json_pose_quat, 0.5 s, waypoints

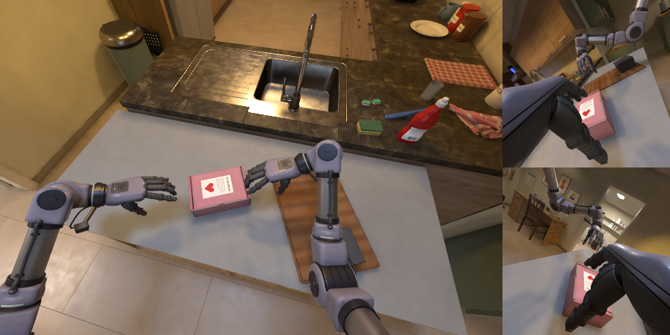R 511 -44 1006, -13 39 -91, -7 92 40, 96, tips 15 -12 123, 25 101 126, 5 106 125, -16 107 122, -39 101 104. L 463 289 1007, 5 -40 -91, -33 86 -40, 96, tips 15 12 123, 26 -105 124, 5 -106 125, -16 -106 122, -40 -102 103. Base. Head 0 58. Camera 229 0 1597, 53 0 -85, 0 -100 0
{"right": {"position": [0.511, -0.044, 1.006], "rotation": [0.055, 0.048, -0.977, -0.200], "gripper": 0.096, "thumb": [0.015, -0.012, 0.123], "index": [0.025, 0.101, 0.126], "middle": [0.005, 0.106, 0.125], "ring": [-0.016, 0.107, 0.122], "little": [-0.039, 0.101, 0.104]}, "left": {"position": [0.463, 0.289, 1.007], "rotation": [0.009, 0.169, -0.964, 0.207], "gripper": 0.096, "thumb": [0.015, 0.012, 0.123], "index": [0.026, -0.105, 0.124], "middle": [0.005, -0.106, 0.125], "ring": [-0.016, -0.106, 0.122], "little": [-0.040, -0.102, 0.103]}, "base": [0.000, 0.000, 0.000], "head": [0.000, 1.013]}

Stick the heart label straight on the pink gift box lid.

{"done": true}
